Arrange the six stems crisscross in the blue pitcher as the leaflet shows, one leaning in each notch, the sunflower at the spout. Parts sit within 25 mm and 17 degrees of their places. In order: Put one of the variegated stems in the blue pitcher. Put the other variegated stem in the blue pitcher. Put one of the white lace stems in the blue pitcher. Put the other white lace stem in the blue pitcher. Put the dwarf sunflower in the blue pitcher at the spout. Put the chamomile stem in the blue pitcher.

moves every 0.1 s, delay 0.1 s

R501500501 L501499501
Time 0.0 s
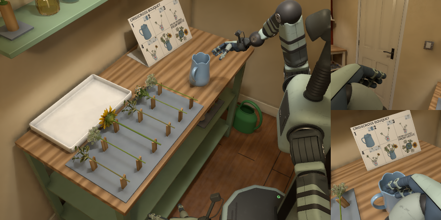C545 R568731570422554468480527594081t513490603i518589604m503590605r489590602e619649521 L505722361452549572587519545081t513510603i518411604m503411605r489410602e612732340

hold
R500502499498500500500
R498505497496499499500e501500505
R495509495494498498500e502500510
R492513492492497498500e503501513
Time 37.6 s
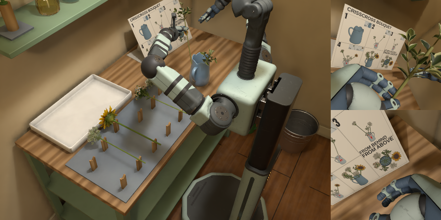C545 R557740669430541442485571568020t512523605i520556605m505555606r491534556e613697610 L530711597584517552553454429003t513470604i520455605m505455605r492466554e494683482

hold
hold
hold
hold
L508498509501501501500
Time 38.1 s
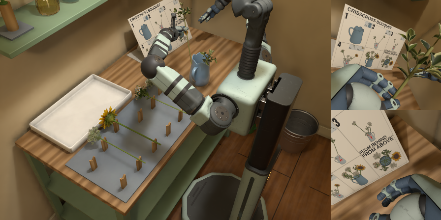C545 R557740669430541442485571568020t512523605i520556605m505555606r491534556e613697610 L530711596584517552553454429003t513470604i520455605m505455605r492466554e494683482

L516497520503502502500
L525497533506503504500
L530498540509504505500
L530499541510505505500
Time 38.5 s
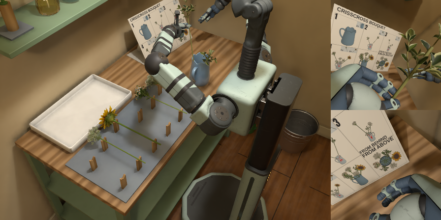C545 R557740669430541442485571569020t512523605i520556605m505555606r491534556e613697610 L535710604585517550553458426003t513470604i520455605m505455605r492466554e499684490

L526503535509505504500
L516514520506504502500
L506525505
L499530496499500500500
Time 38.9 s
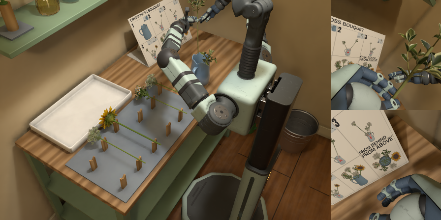C545 R557740670429541442485571568020t512523605i520556605m505555606r491534556e613697610 L546713619587517546549470418003t513470604i520455605m505455605r492466554e508692504

L499531494
L501529494498500500500
L502528494498500500500
L502527493498500500500
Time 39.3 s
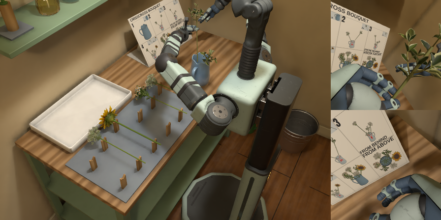C545 R557740669430541442485571569020t512523605i520556605m505555606r491534556e613697610 L546726618587517546549469419003t513470604i520455605m505455605r492466554e506698505

L500526491498500500500
L500523490498500500500
L500523490
L501522490499500500500
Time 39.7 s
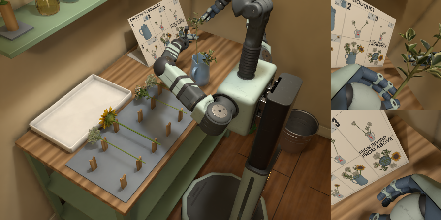C545 R557740670430541442485571568020t512523605i520556605m505555606r491534556e613697610 L546737616587519545549466419003t513470604i520455605m505455605r492466554e504702505

L502521490
L502521490499500499500
L501519491e495515498
L500516492
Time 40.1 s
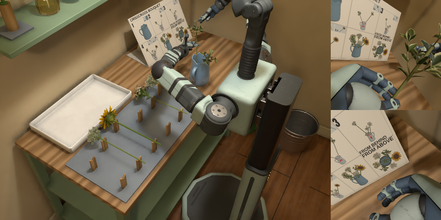C545 R557740669430541442485571568020t512523605i520556605m505555606r491534556e613697610 L547746612587519545549465420003t513470604i520455605m505455605r492466554e502706504

L500512493
L501510494499500500500
L502509494
L501506496
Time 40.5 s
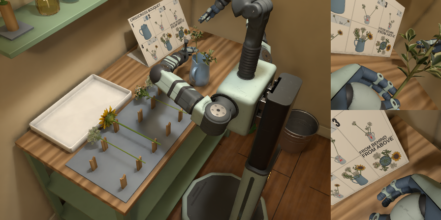C545 R557740669430541442485571568020t512523605i520556605m505555606r491534556e613697610 L547752610587519545549464420003t513470604i520455605m505455605r492466554e500710503

hold
hold
hold
Lt500499500
Lt499500500m500501500
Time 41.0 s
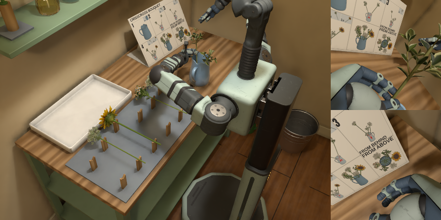C545 R557740669430541442485571568020t512523605i520556605m505555606r491534556e613697610 L547754609587519545549464420003t513470604i520455605m505455605r492466554e500710503

Lt500501500i500499500m500499500
hold
Lt500501500i500498500m500498500
Lt500502500i500498500m500498500
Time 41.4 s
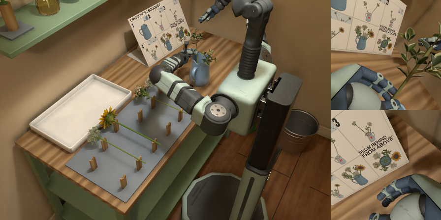C545 R557740669430541442485571568020t512523605i520556605m505555606r491534556e613697610 L547754609587519545549464420005t513471604i520454605m505455605r492466554e500710503

Lt500505500i500493500m500493500
Lt500506500i500492500m500491500r500500501
Lt500504500
Lt500501500
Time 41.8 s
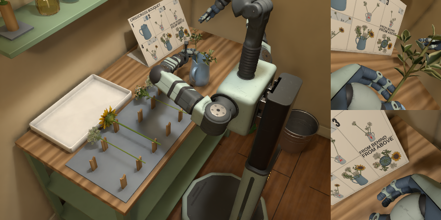C545 R557740669430541442485571568020t512523605i520556605m505555606r491534556e613697610 L547754609587519545549464420014t512475604i520448605m505449605r492466554e500710503

hold
hold
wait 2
L492495496
L483491493
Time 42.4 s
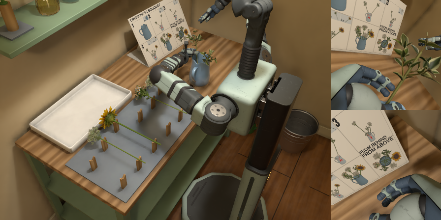C545 R557740669430541442485571568020t512523605i520556605m505555606r491534556e613697610 L547754609587519545549464420019t512476604i520445605m505445605r492466555e500710503

L473488488498498499500
L466487483495496498500
L461487475491493497500
L461491467487491497500
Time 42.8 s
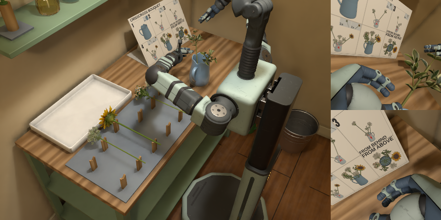C545 R557740670430541442485571568020t512523605i520556605m505555606r491534556e613697610 L536750606586519547550461423019t512476604i520445605m505445605r492466555e495706497

R501499497 L462495461485489497500
L464498457485489497500
L466500455485490497500
L468501455486490497500
